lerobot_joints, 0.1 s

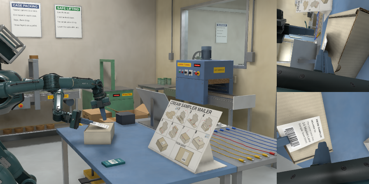R joints 99 22 -106 61 93 -76 -36, 636 -177 942, 21 -7 -98, 94 -26 22, 0. L joints 85 -3 -119 88 1 -73 26, 559 -120 908, 94 -27 -22, -21 7 -98, 0. Torso joints 360. Base. Camera 386 -1956 1327, 25 96 -13, 97 -25 -1
{"right_j1.pos": 99.2, "right_j2.pos": 22.0, "right_j3.pos": -106.4, "right_j4.pos": 61.0, "right_j5.pos": 93.2, "right_j6.pos": -75.8, "right_j7.pos": -35.8, "right_grip.pos": 0, "left_j1.pos": 85.2, "left_j2.pos": -2.5, "left_j3.pos": -119.1, "left_j4.pos": 88.0, "left_j5.pos": 0.6, "left_j6.pos": -72.7, "left_j7.pos": 26.3, "left_grip.pos": 0, "t1.pos": 360.1, "forward.pos": 0.0, "left.pos": 0.0, "turn_left.pos": 0.0}

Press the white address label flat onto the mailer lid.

{"right_j1.pos": 96.4, "right_j2.pos": 18.0, "right_j3.pos": -106.8, "right_j4.pos": 57.3, "right_j5.pos": 92.4, "right_j6.pos": -73.7, "right_j7.pos": -35.0, "right_grip.pos": 0, "left_j1.pos": 84.2, "left_j2.pos": -3.3, "left_j3.pos": -120.7, "left_j4.pos": 86.9, "left_j5.pos": -0.2, "left_j6.pos": -73.0, "left_j7.pos": 28.0, "left_grip.pos": 0, "t1.pos": 361.1, "forward.pos": 0.1, "left.pos": 0.1, "turn_left.pos": 0.0}
